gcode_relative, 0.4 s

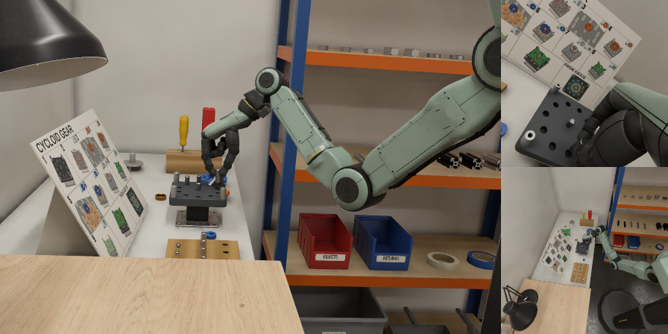R 596 381 134, 0 0 -100, 37 93 0, 0, tips 20 44 148, 22 69 150, 8 54 76, -13 51 68. Base. Camera -629 715 487, 91 -31 -26, -31 -95 7

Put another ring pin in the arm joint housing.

G91 G1 X2.0 Y-0.8 Z-10.2
